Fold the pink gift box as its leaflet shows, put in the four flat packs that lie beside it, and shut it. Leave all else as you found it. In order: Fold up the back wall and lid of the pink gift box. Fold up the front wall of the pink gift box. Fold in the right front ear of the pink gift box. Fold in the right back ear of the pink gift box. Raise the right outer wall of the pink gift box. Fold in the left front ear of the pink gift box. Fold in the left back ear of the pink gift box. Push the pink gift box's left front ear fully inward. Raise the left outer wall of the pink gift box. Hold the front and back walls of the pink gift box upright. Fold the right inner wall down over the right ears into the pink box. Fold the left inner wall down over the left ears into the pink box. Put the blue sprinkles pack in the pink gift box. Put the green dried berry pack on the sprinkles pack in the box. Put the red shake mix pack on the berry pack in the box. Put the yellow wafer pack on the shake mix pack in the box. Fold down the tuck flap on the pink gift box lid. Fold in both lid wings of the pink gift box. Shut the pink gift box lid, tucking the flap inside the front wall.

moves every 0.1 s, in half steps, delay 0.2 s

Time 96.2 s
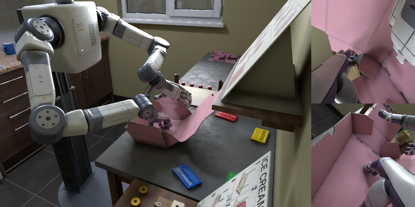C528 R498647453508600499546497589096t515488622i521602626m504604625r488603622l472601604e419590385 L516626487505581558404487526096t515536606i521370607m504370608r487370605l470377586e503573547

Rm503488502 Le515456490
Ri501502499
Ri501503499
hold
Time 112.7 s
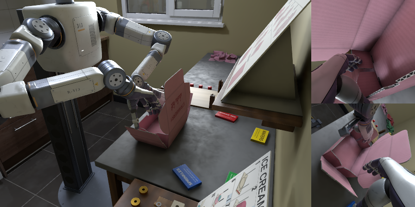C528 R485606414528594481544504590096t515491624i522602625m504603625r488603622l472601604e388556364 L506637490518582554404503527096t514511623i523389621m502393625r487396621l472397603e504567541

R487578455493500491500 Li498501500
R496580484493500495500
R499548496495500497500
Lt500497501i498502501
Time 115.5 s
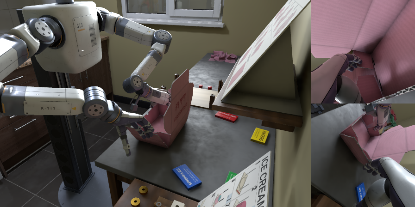C528 R481620401536590476545506589096t515491624i522602625m504603626r488603622l472601604e381553365 L507636489521582553404507526096t514512622i523390621m503391623r487394621l472396602e505566541

R505500505500500500500t500502501i499498501r500498500l500499501 Lt501498501l500501500
R517496516502502500500t500506502i499496501m500499500 Lm501501501
R525492529506502497500t500511502i499493501m500498500r500496500l500498501
R526496539511502492500t500514502i500493501m500497500 Lt501499500r500501500
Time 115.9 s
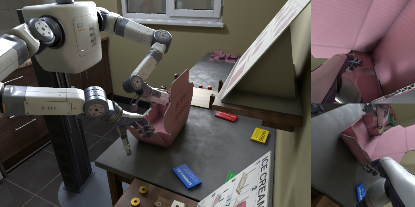C528 R482619402536590476545506589093t515494625i521600626m504602626r488602622l473600605e382554365 L507636489521582553404507526096t514512622i523391621m503391623r487394621l472397603e505566541

R525504545516500485500t500506501i500497500m500499500r500496500l499498501e512514502 Lt501501500r500502500l500500501
R523512547520500483500t500507500i500496500m501498500r500497500 Lt501502500i499501501
R523514547521500479500t500501500i500499500m501499500r500496500l500498501 Lt501499500i499502501m502502500
R521518547521500479500t500505500i500497500m500498500 L500504500503500504500t501492502i499504502m502503501
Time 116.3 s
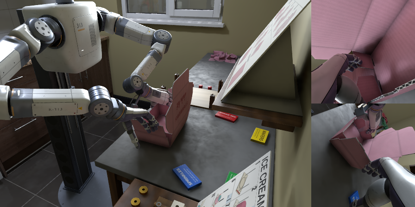C528 R487619411544589485545492589075t516505627i521593627m504599626r488597622l472596607e384557365 L507636490521582553404507526096t514513622i522391622m502392624r487396621l472397603e505566541

R518516542519500479500t500505500i500497500m500498500r500497500l500499500 L500506500503500506500t501490503i499505502
R512510525 L502508500503500506500t501492502i499505502
Rt500503499i500497500m500498500r500499500 L502508500503500506500t501492502i499506502m502503501r500501500l500501501
Rt500502499m500498500 Lt501492502i499506502r500502500
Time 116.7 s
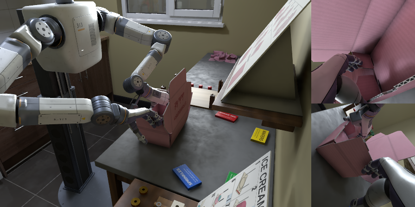C528 R491622419555584496543476587066t516511627i521590627m504596626r488593622l473594607e385562366 L506636489519582554404505526096t514506624i522394623m502395625r487396621l472397603e505566541

Rt500502499i500497500m500497500 Lt501491503i499510503m502507500r500508500l501506503
Rt499488499i500505499l500498501 Lt501496502i499507503m502505500
Rt499487499 Lt501499501i499507502m502504500r500507500l500505502
Lt502500500i499504501
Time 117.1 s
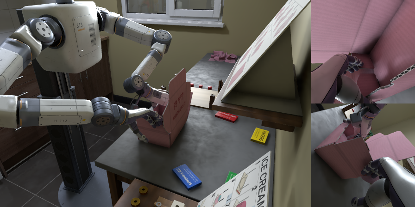C528 R491622419555583496543476587064t515511626i521588626m504593626r488593622l472594607e385563366 L506637489518582554404504527087t513502626i522399625m502401625r487403621l473403606e505566541

Rt500496499 Lt502500500i499503500
Rl500501500 Li499501500m502501500
Lt501501500m502500500
Rl500502499
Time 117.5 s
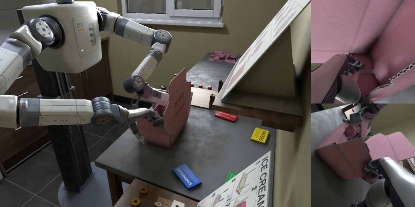C528 R491622419555584496543476587077t515501624i521593626m504593626r488593622l472593608e385562366 L506637489518582554404503527087t514504625i522401626m502403626r487406621l473409608e505566541

hold
Lt501500500
R500500500
Li499500500
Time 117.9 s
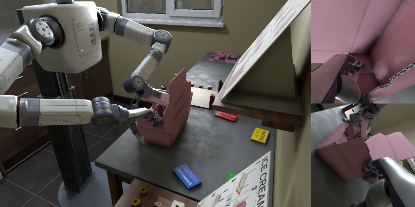C528 R491622419555583496543476587077t515501624i521593626m504593626r488593622l473592608e385562366 L506637489518582554404504527089t514505625i522401626m502402625r487406621l473409608e505566541

Rl499503499
hold
hold
R516504514507500493500t500501500r500498500l500499500
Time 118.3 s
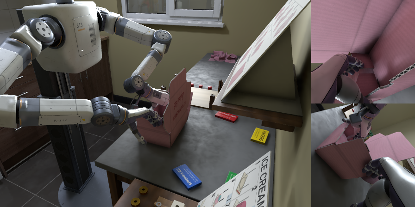C528 R491622419555583496543476587077t515501624i521593626m504593626r488593622l472593608e385562366 L506637489518582554404504527090t514506625i522400626m502402625r487406621l473409608e505566541

R529508530512498488500t501508500i500497500m500498499r500496500l500497501
R530512540514498486500t501520500i500491500m500495499
R524514539514500486500t501525498i500487500m500493499r500496500l500499500
R518516536514502486500t501528495i500483499m500490499
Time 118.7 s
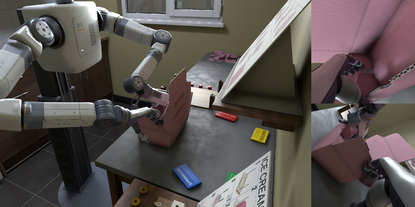C528 R495623424560580502541468585065t515509625i521589626m504590625r488590622l473589609e387568368 L506637489518582554404504527090t514506625i523400626m502402625r487406621l473409608e504566541

R513518534514502488500t499490500i500501500m500497501r500496500l499502499
R513520532512502488500l499503499
R515522534509502491500t499483502i501507500m500501501r500497500l499500499
R516522536503502493500t500495500i501507500l499499500
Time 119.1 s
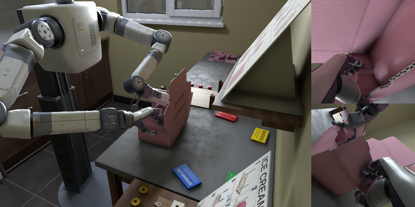C528 R498625431568573508538456581050t515516624i520578625m504583625r488586622l473586610e387580374 L506637489518582554404504527090t514506625i523400626m502402625r487406621l473408608e504566541

R516520540497500496500i502505500r500498500l500497500e544494493
R514516542496498499500l499502498e569458475
R512518526492500503500i502505500l499504499e581432463
R508524513489502508500i502503500e579432472
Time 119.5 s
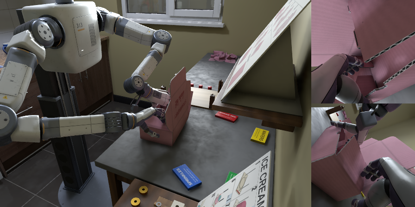C528 R502628439570570509537453580057t515511624i520582625m504583625r488584622l473582611e394580374 L506637490518582554404504527091t514506625i523398625m502402625r487406621l473408608e505566541

R505524505487500508500t500501500r500499500l500501499e574434479
R502530502487500508500i500498501m500499500l500501499e555458492
R500532500491500505500t500503501i500496501m500497500r500497500l500500499
R498532498492500503500t500505500i499496500m500499500l500498500
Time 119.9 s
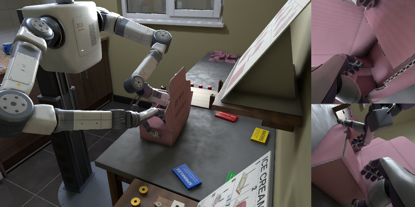C528 R503633440567574502539462584058t515511624i522585625m504583625r488583622l473585610e407569370 L506637490518582554404504527091t514506625i523398625m502403625r487406621l473408608e504566541

R497530496494500503500t500507500i500496500m500499500r500496500l500495500
R499526494494500503500t500507499i500496499m500499499r500496500l500495500
R499524492493500505500i500496500
R499520494489500506500m500499500
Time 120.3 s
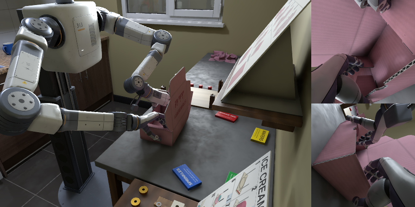C528 R502638440566575499540466585049t515518624i520583625m504581625r488579622l473580609e410569370 L506637490518582554404504527091t514506625i523398625m502403625r487406621l473408608e504566541

R497516492487500508500
R497514492485500508500t500504500i501493500m500496500r500497500l500497500
R497512490483500511500t501505500i501492500
R497512490483500509500t501506499i501492499m500495499r500499500l500497500
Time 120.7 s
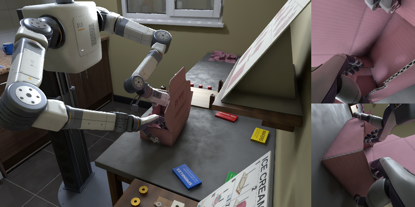C528 R502641439563577493541474587044t515521624i520581625m504580625r488577622l473579609e416564370 L506637490518582554404504527091t514506625i523398625m502403625r487406621l473408608e504566541

R497508490485500508500t501507498i500492499m500495499r500498500l500496500
R497506492487500506500t500508498i500492499m500495499l500496500
R499500494486500504500t500507499i500493500m500495500l500497500 Lt501503499i499499500m502494500r500490500l499490495
R497498496486500498500t500506499i500493499m500496500r500498500l500498500 Lr500493500
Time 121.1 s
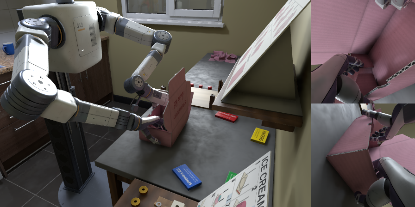C528 R501642437559579485542486589029t516530622i521574625m504574624r488574622l473574609e424556370 L507637489518582554404504527090t514506625i522399625m502403625r487406621l473407608e504566541

R498496498485500494500t500507499i500492499m500496500l500497500 Lt500504499i498498499m502494499r500494500
R496496501484502490500t500508498i500492499m500496500r500498500l500496500 Li498500500m502496500r500497500
R498494500484502488500t500509498i500492499m500496500r500498500l500496500 Lt500501500m502496500
R499492504482500487500t501511497i500491498m500496499r500497499l500497500 Li497501500
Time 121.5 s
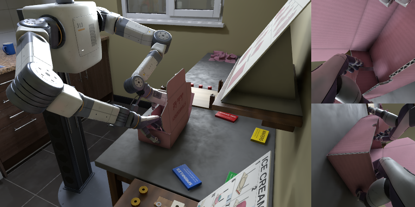C528 R501642436561575476543493590020t516534622i521570625m504569624r488572622l473570609e427553371 L506637489518582555404503527096t515510624i522395625m503397625r487397622l472401605e504567541

R499492506482498487500t501513496i500489498m500495499l500497500 Li497502500m503498499
R501494508482498489500t501514495i500488497r500498500 Lm503499499
R501496508484500490500t500516494l500498500 Li497503501
R501498508489500494500t500518493i500487497m500496499r500498500 Li497506502m504499500
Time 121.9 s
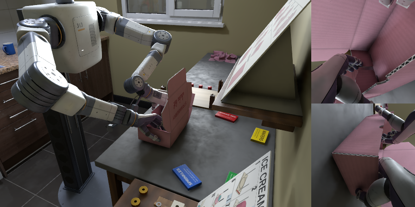C528 R501640436568566468542501591018t517534623i521569625m504566624r488569621l472566609e430554372 L506637489518582555404503526096t515510624i522395624m503396625r487396622l472401605e504566541

Rt500519493r500498500l500499500 Li497505502
Rt500521492i499486497m500496499r500497500l500499500
Rt500522491i499485496m501495499l500499500 Lm504499500
Rt500523491i500484496m501494499r500497499l500498500 Li497504501
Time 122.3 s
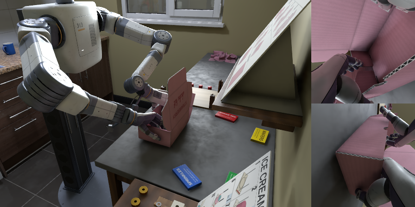C528 R501639437570563465542504591018t517534623i521568625m504565624r488567621l472565609e432554374 L507637489518582554404503526096t515510624i522396625m503396625r487396622l472401605e504566541

Rt501524490i500484496r500497499 Lm504499500
Rt501526489i500483495m500494498 Li496503501
Rt501528488i499482495m500493498l500499500 Lt500499500
Rt501529487i499481494m500493497r500499500l500499500
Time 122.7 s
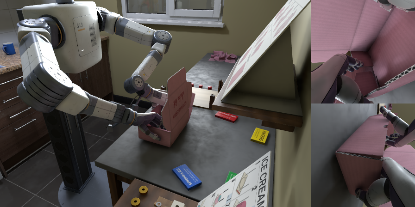C528 R501639437570563465542504591017t517534623i521568625m504564625r488563620l472563609e432554373 L507637489518582554404504526096t515510624i522397625m503397626r487396622l472401605e504566541

hold
Rt501530486i500480494m500491497r500499500 Lm505499499
Rt501531485i500479494r500498500
hold
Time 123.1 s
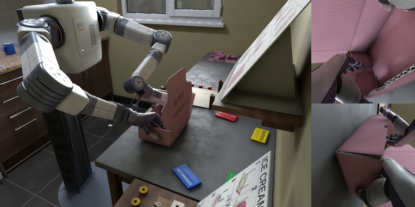C528 R501639437570563465542504591016t517535623i521568625m504564625r488562620l472562609e432554373 L507637489518582554404503526096t515509624i522397625m503397625r487396622l472401605e504566541

Rt501533483i499478493m501491496r500498500
hold
Rt502534481i499478492r500498500 Li495504501m505499500
hold
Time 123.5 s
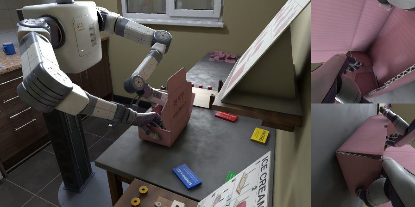C528 R501639437570563465542504591015t517535623i521567626m504564625r488561620l472562609e432554373 L506637489518582554404503527096t515509624i522397625m504397625r487396622l472400605e504566541

hold
Rt501532483r500497499
hold
hold
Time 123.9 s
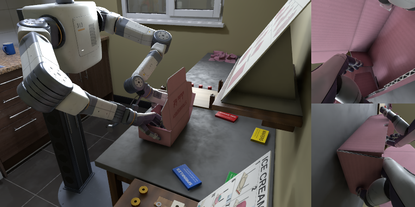C528 R501639437570563465542504591011t517538622i520564625m504562624r488560620l472562609e432554373 L507637489518582554404503526096t515509624i521397625m504397625r487396622l472400605e504566541

Lm506499500
hold
Ri500483494
hold
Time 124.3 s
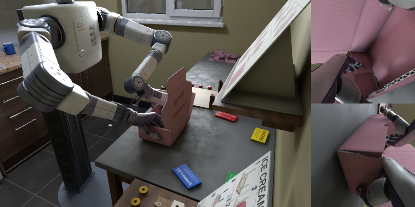C528 R501639437569563465542504591009t517538622i520563624m504562624r488559620l472562609e432554374 L507637489518582554404503527096t515509624i521397625m504397625r487396622l472400605e504566541

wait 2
Li495504501
Lt501500500
Lt501500500
Lt501499500
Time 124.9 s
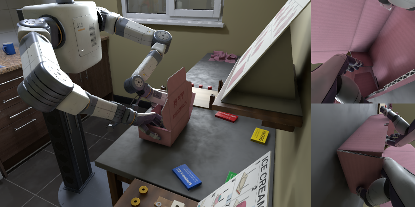C528 R501639437569563465542504591009t517538622i520563624m504562624r488559620l472562609e432554374 L507637489518582554404504527096t515509624i521397625m504397625r487396622l472400604e504566541

Lt501497500
Lt501496501i494504501l500498499
Rt500531483 Lt500500501
Rt500532483i500482494m500491498l500498500 Lt499500501
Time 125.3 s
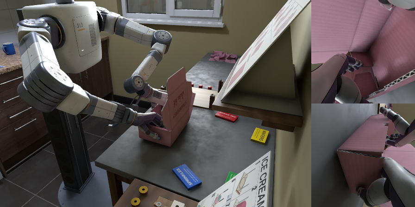C528 R501640437569563465542504591009t517538622i520563624m504562624r488559620l472562609e432554374 L507637489518582554404504526095t516507624i521397625m504397625r487396622l472399604e504566541

R500502500 L502502500t499502500
R502508500 L506502499
R500512502 L508502499m507498500
R500512502t500533482i499484494m501491497r501497499l500497500 L508502497m507498499
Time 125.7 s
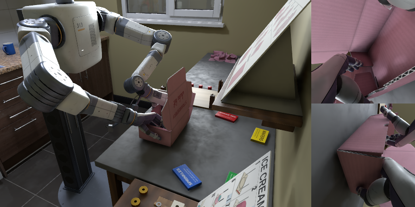C528 R501640437569563465542504590005t517540622i521560624m504560624r488559620l472560609e432554374 L507637489518582554404503527096t515510624i521397625m504397625r487396622l472398603e504566541

R500510502
R500510500
R500514500
R500518500 L504502499t501498500
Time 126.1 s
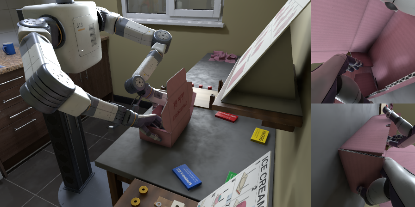C528 R501642437569563465543504590003t516540622i520559624m504559625r488558620l472558609e432555374 L507637489518582554404504527096t514510624i521397625m504397625r487396622l472398603e504566540

R500520500
Rt505532483i500482493m500491496r500499500 Lt501499500
Lt500501500m507497499
hold
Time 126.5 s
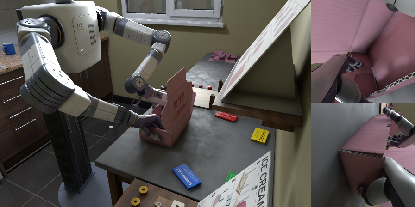C528 R501642437569564465543504590003t515540622i520558624m504558624r488558620l472558609e433556375 L507637489518582554404504527096t515508624i521397625m504397625r487396622l472398603e504566541

hold
R500520498t504530484i499485493m501492496l501499500 Li494503500m507496500
R500522498t503526487i499487494m501494497
Rt503522490i499489496m500495498
R497524496t503520491i499491496m500496498r499500500 L504502499
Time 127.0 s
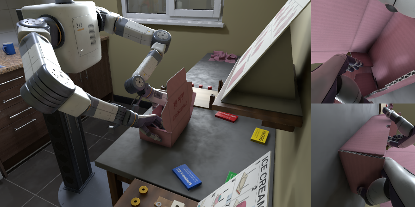C528 R501642437569563465543503590003t515539623i521558624m504558624r488558620l472557609e433556375 L507637489518582554404504527096t515509624i521397625m504397625r487396622l472398603e504566541

Rt503518493i500492497 Li494505501
Rt503517493
Rt503516494i500493498m500497499r500500501
Lm506496499
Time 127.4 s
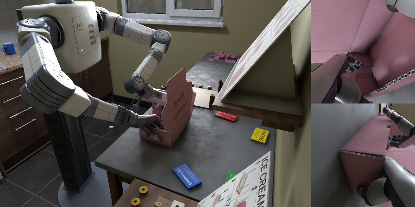C528 R501642438569564465543503590004t514539623i521558624m504558624r487558620l473557609e433556375 L507637489518582554404504527096t515509624i521397625m504397626r487396622l472398603e504566541

Rt503515495
R499522496r500499500
Rt503514495i500494498 Lt500501500i494504501m506495499r500499500l500499499
R499522496t503512496i500496498m501498499 Lt500510495i493492495m507485493r500489495l500493495
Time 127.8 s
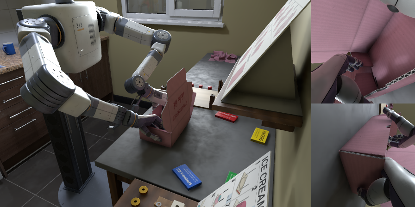C528 R501642438569564465543503590005t514538623i521558624m503558624r487559621l473557609e433556375 L507637489518582554404504527096t515509624i521397625m504397626r487396622l472398603e504566541

R499524496t502510497i500496499 L504500497t500511495i493491494m507483492
R499526496t502509498i500497499m500499500 L506496497m507482491l500492495
R499526496t502508497 L508490499i493493493m508486493
R499522496t503508498i500498499l500501500 L508478499i493496495
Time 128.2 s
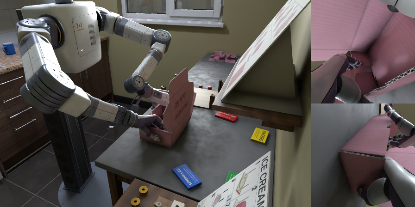C528 R501643438568564465543503590005t514538623i521558624m504558624r487558621l473557609e433556375 L507636489518582554404503527096t515519619i521389622m504388621r487386617l473394601e505566540

R499518496 L508460499m507490496l499497498
R499514496 L508450497t500500499i493500499m506492497
R500512498 L506448499i493502501m505494498e510468502
R500510498t502508498 L504460499i493504502m505497499
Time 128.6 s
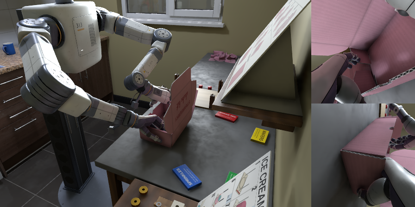C528 R501643437568565466542503591006t514537624i521559624m504558624r487558621l473558609e432556374 L507631489518582554404503527096t515520619i521382615m506381618r487385617l472389598e506563542

R500510500 Li494505503m504499500
Rt501508498 Li494506504m504500501
Li494507504m504501501
Li494507503m503501500
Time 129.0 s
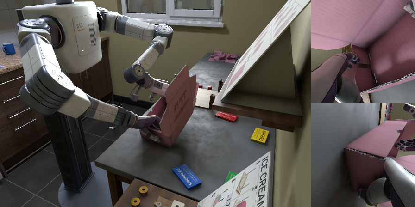C528 R501643437569563466542503591006t514537624i520559624m504557624r487558621l473558609e432557374 L507624489517582554404503527096t515520618i521382617m506380619r487385617l472388597e507560542

Lm503501500
Li495506502m503501500
L500500500
Lm503500500
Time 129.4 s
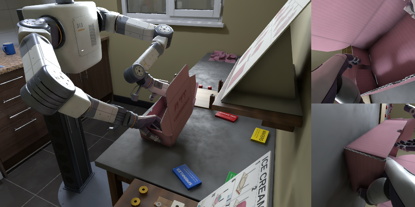C528 R501643437569563466542503591006t514537624i520560625m504557624r487558621l473558609e432557374 L508625489518582555404503527096t515520619i520385619m505383620r487385617l472388597e507560542

Li496505501m503500499
L500500500
Ri500495499m500499500l500499500
Lm502499499
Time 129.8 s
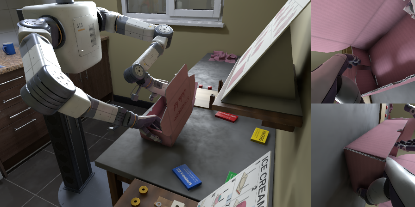C528 R501643438570563466542503591006t514538624i520560625m504558624r487558621l473558609e432557375 L507624489518582555404503527096t515520619i520387620m505386621r487385617l472388597e507560542

L500504502i497502501
R499506496 L503510504
R499504496 L503516504i500499500m501500500
R499500496 L503524504m500500501
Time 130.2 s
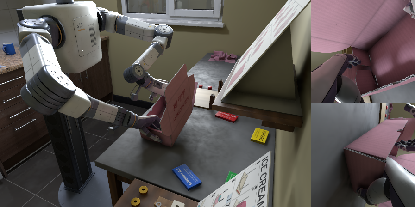C528 R501643438570563466542503591006t514538624i520560625m504558625r487558621l473557609e433557375 L507625489518582555404503527096t515520619i518389621m506385620r487385617l472388597e507560542

R497500496 L503528504i501498499
R497500496m501498499l500499500 L503530506i502497499m499500500
Rt501506499i500497500 L503528506i502498499
Rt501507498 L501528506
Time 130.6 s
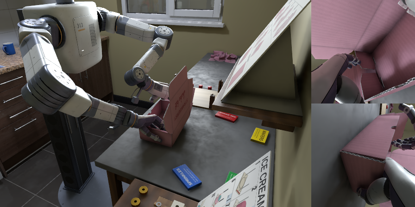C528 R501643437569563465542504591006t514537624i521558625m504558625r487558621l473557609e432556374 L508629490518582555404503526096t515520619i519388620m505385621r487385617l472388597e506563543

Rm500497499 L501526504m499500500
Rt501506498i500498499 L501522504
R502504500t501507498 L501522504
R502506498i500497499 L503518506m503501502
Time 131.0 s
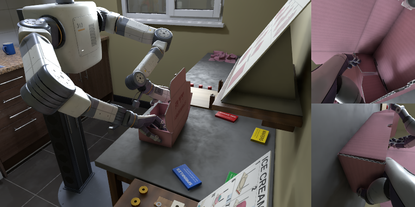C528 R501642437569563465542504591006t514537624i521558625m504558625r487558621l473557610e432556374 L508634491519582554404504527096t515520619i520387619m502385620r487385617l472388597e505565543

R502506498t502509497 Li501500500
L505514505
Ri500495498m500496498 Lm505501503
Rt502509497
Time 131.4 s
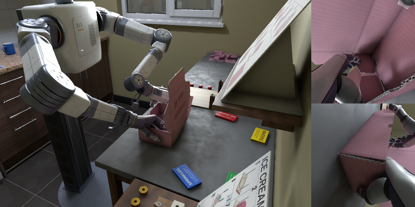C528 R501643437569563465542504591006t514538624i521558625m504558625r487558621l473557610e433556375 L508634491521582554404507527096t515520619i521387619m500385619r487385617l472388597e505566542

Lm506501503
Lm507501502
hold
L505512505m508502502
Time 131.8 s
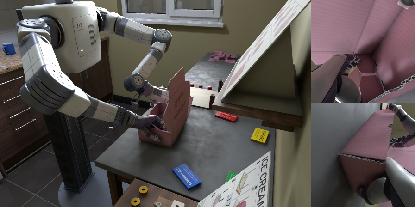C528 R501643437569563465542504591005t514538624i521558625m504558625r487558621l473557610e433556375 L508634491521582554404507527096t515520619i521387620m500385620r487385617l472388597e505566542

L505504503e503494506
L503494504m509502502e505486505
L502478502m509501502
L500462500m507501501
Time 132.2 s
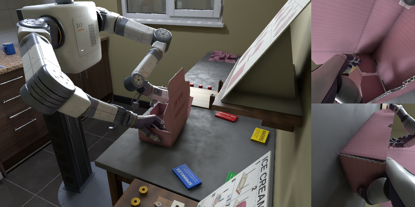C528 R501643437569563465542504591005t514537624i521558625m504558625r487558621l473557610e432556375 L508633491520582554404506527096t515520619i521387620m504386622r487385617l472388597e506564542

L500450500m501500500
L498450500m496499499
Ri499496499m500496499l501499499 L498468500m495499498
hold
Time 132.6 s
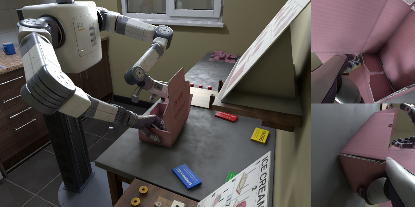C528 R501643437569563465542504591005t514537624i521558625m504558625r487558621l473557610e432556374 L508625491518582554404503527096t515520619i522387620m508386622r487385617l472388597e507560544

L500500500m498500499
Rt503510497l501500500 L502500500
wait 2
R502508498 L525484506500516502500t500495503i500503503m500504503r500504503l500507505e515446516
R502512498l499501500 L550468513499532504500e521416543
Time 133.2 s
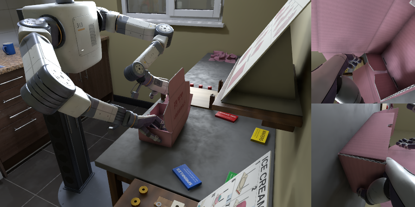C528 R501643437569563465542504591005t514537624i521558625m504558625r487558621l474557609e432556374 L508623492518582555404503526096t515520619i521387620m504386621r487385617l472388597e507559544

L576466511497538507500t500495503i500507504m500505503r500504503e518416566
L586480507497538507500t500496502m500505502r500505503e507452576
L595488502497538505500t500498500i500505502m500501500e502472579
L592494504494540503500t500493502i499505502m500502501e496482581
